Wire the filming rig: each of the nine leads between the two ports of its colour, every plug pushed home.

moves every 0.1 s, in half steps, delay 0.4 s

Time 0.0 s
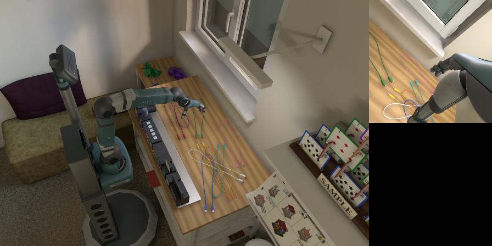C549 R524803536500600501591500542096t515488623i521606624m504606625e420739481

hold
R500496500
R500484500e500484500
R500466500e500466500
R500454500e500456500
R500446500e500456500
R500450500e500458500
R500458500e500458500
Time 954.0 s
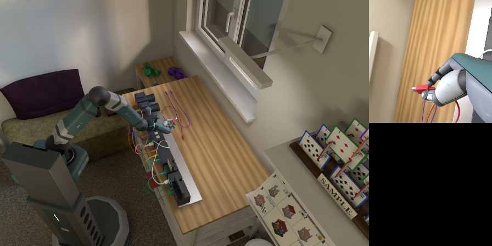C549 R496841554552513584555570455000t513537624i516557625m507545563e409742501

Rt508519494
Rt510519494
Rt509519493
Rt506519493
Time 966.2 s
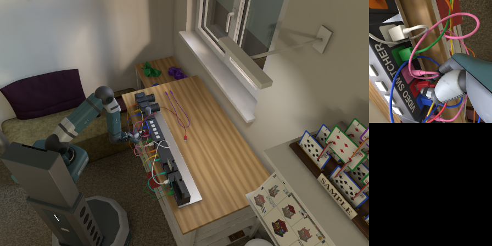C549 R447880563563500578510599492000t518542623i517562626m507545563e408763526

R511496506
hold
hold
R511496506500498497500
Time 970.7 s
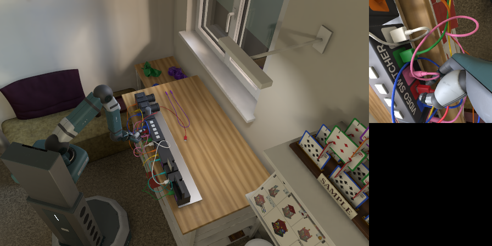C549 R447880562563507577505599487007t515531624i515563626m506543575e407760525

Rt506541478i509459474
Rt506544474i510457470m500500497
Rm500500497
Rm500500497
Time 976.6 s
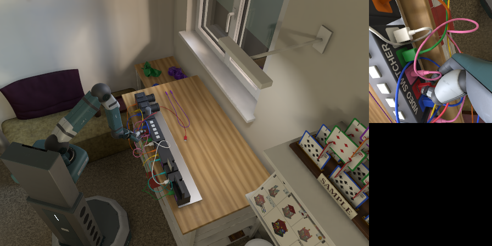C549 R448879562563514576500598482000t518543622i516561627m506544566e405756523

R512494508497502505500
R515494508497502505500
R518494511495500504500
R519494510497500503500
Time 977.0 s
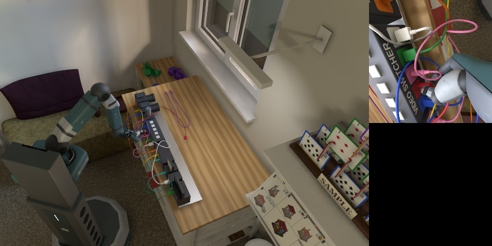C549 R448879562562517576498598479000t519543622i516561627m506544566e405754522

R521494511498502501500
hold
hold
hold
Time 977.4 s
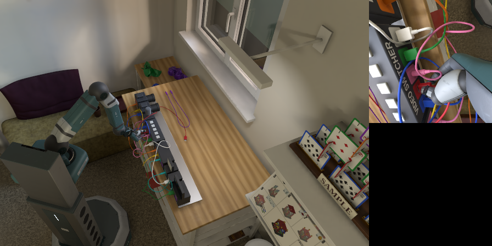C549 R448878563562523575493597475000t518543622i516561627m506544566e404752521

R520496514
R523496514
R526498514
hold
R525496516
hold
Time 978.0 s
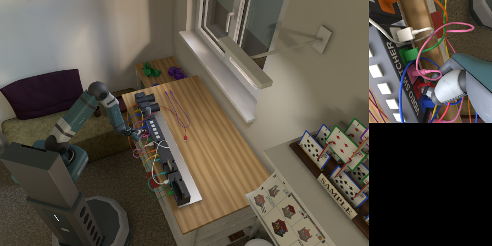C549 R449878563562525575492596474000t519543622i516561627m506544566e403751521

hold
hold
R524496519
R523496520
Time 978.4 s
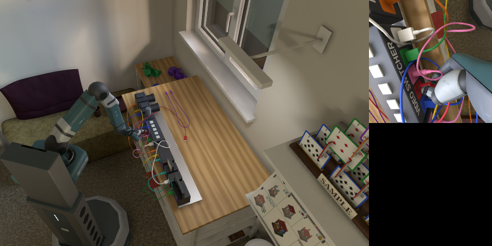C549 R449878563562525575492596474000t519543622i516561627m506544566e404751521

R524496521
hold
R526498520
R526498520
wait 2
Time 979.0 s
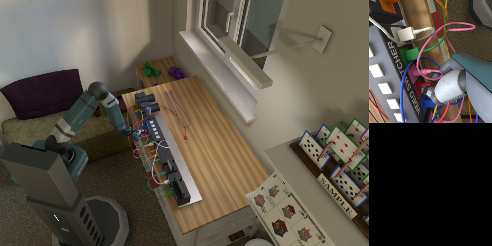C549 R449878563562525575492596474000t519544621i516561627m506544566e404751521

R519498518505500496500
R515498517506500495500
R510500515506500495500
R506500513506500495500
R506498513506500495500
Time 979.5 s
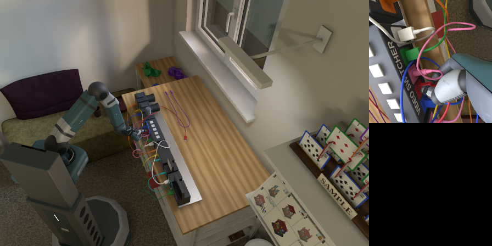C549 R449878563562525575492596474000t519544621i516562627m506544566e404751521

R508498512
hold
R508498512502500499500
Rt507535477
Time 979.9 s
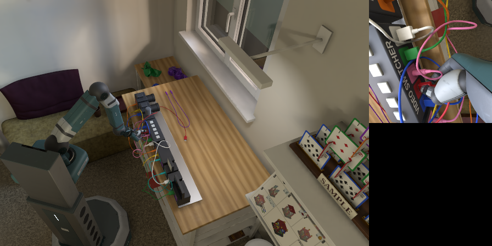C549 R448878563562521576495597477000t520544621i516561627m506544566e404752522

Rt506535477
hold
Rt506535477
hold
Rt506535477
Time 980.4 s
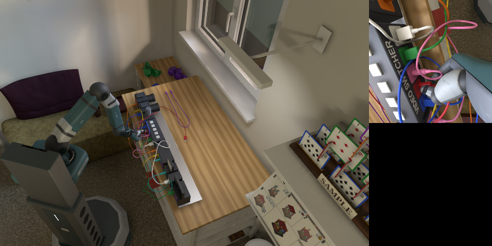C549 R448878563562521576496597477000t520544621i516561627m506544566e404753522

R508498512
hold
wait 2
R508498512500496494500
R508498512498492491500
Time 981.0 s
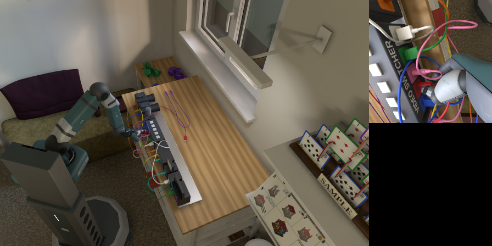C549 R448878563562520576496597477000t519544621i516562627m506544566e404753522

R509498511498492491500
R509498511498492491500
R509498513499494493500
hold
hold
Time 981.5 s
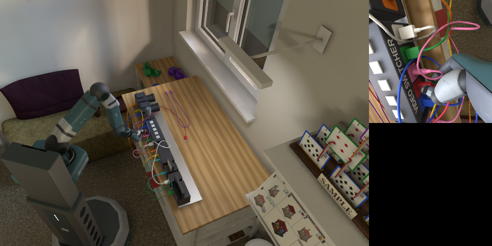C549 R448878563560520577499597476000t519544621i516562627m506544566e404753522

R509496513503502500500
R510496515504504505500
R512496516502506506500
R512496516502506506500
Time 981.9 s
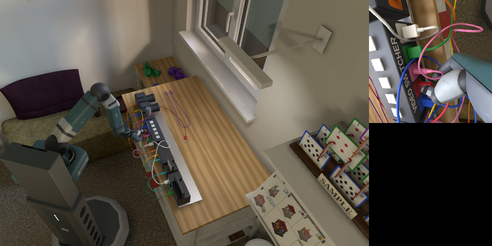C549 R448878563558519579503597474000t520544621i516562627m506544566e405754522

R514496519
R517496520501502502500
R521496521
R523498523500500500500
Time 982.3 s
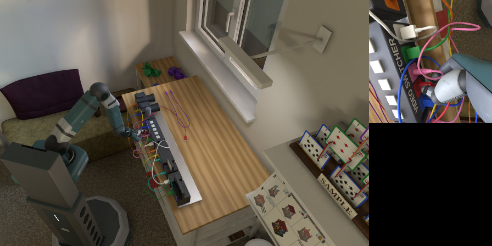C549 R449878563560521577498597475000t519544621i516562627m506544566e404753522

hold
hold
hold
hold
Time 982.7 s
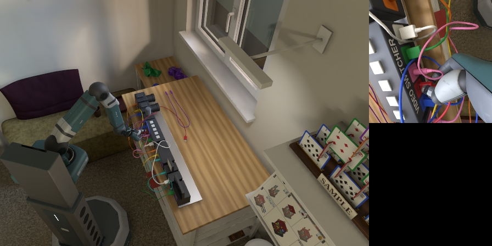C549 R449878563560523576496597474000t518545621i516563627m506544566e404752521

R515498517t497489503i502486494m500500505
R513500515t495475504i499505497
R511500512t494472504i499506497
R500500503t496478502i499507498m500500503
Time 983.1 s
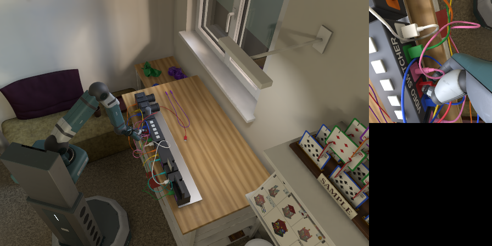C549 R450878564560524576496596474000t519545621i516563627m506544566e404752521

R497500497t500482502i500504500m500500503
R496504493i500500501m500500504
R491504489t503496500m500500504
R485504486t502503500i500498501m500500504
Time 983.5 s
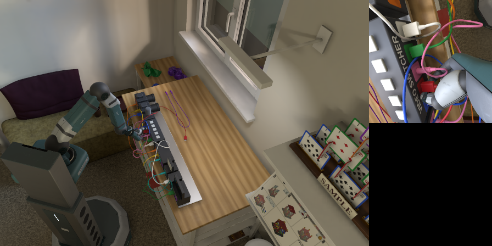C549 R450878565560523576496597474012t512528624i515566624m506544570e404753521

R478502484t502509500
R472502480t501510500m500500499
R466496477500498500500
R461490473496494498500t500504500
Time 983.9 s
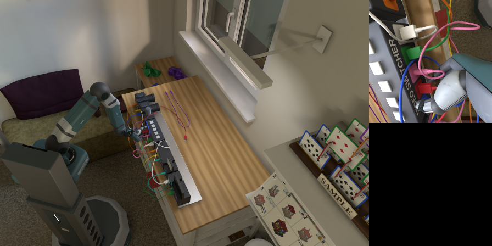C549 R449879563560523577496597474025t514516625i515569625m506543574e404753521

R462476469492490497500
R470456465486486496500
R482430465479478492500
R497408466474472488500
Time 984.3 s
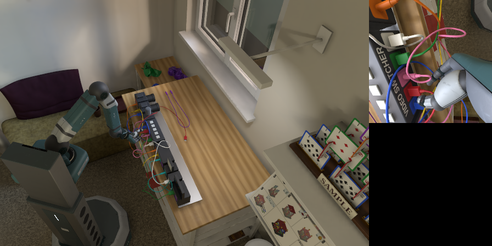C549 R443879559560523577496597475016t515525625i515567625m506543575e403752521

R517400471471468483500
R537402478472466480500
R555418486472464477500
R567432492472462474500
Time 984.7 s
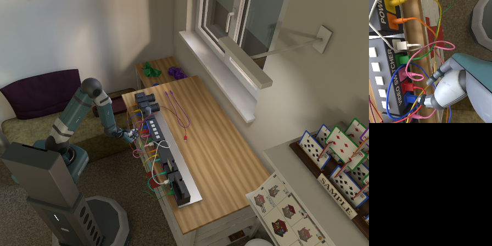C549 R437870552552529581504593464014t515526625i515567625m506543575e398741515

R577450496472462471500
R582466497473464473500
R588494500473468476500
R592518502475470477500
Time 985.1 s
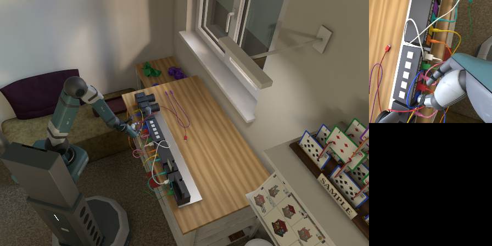C549 R443850547536540584527582449014t515526625i515567625m506543575e387725498

R592526502475470477500
R589524501472468477500
R584514501470464475500
R579506502469462477500
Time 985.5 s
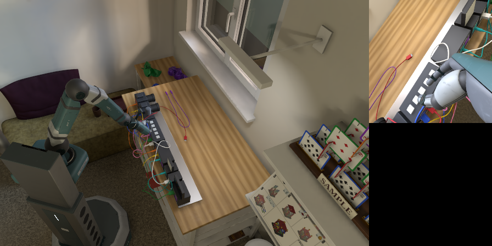C549 R462844547521553582559560446014t515526625i515567625m506543575e390725494

R578502504469462477500
R575502503466462477500
R573506505467462478500
R571512505469464480500
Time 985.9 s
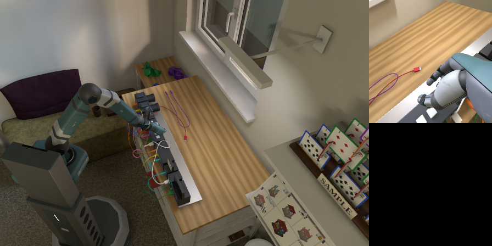C549 R480849548511568573581537454014t515526625i515567625m506543575e401733497

R562528504474472483500
R554548503482480486500
R547570502489488491500
R543584500492492494500
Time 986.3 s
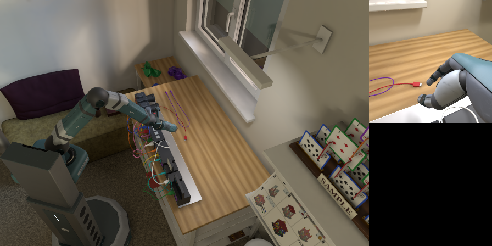C549 R495850549504582557595514473014t515526625i515567625m506543575e409740498

R538586501495496497500
R533580501497498497500
R524560500497498497500
R517538498
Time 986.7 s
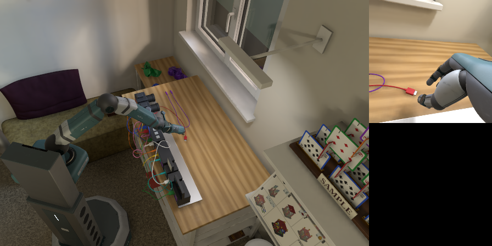C549 R507862549504589546599503486014t515526625i515567625m506543575e418752500

R509518498
hold
hold
hold
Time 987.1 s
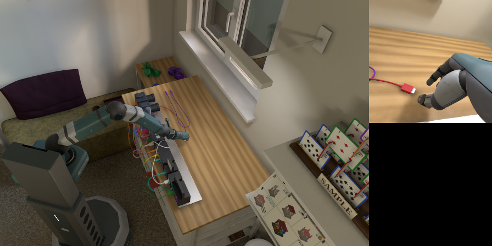C549 R513877550504590543599501488014t515526625i515567625m506543575e426767502

R504504510499498498500t500496499i500504500
R506510522497496500500
R510518536497494500500t500496500
R514522546497492500500
R514526546496492501500
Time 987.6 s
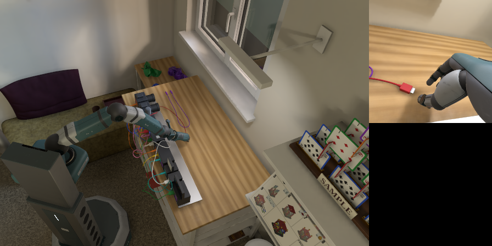C549 R514879549505590543599501488014t515526625i515567625m506543575e427769502

R513526539497494503500
R508526525498496501500
R502524511
R500520503
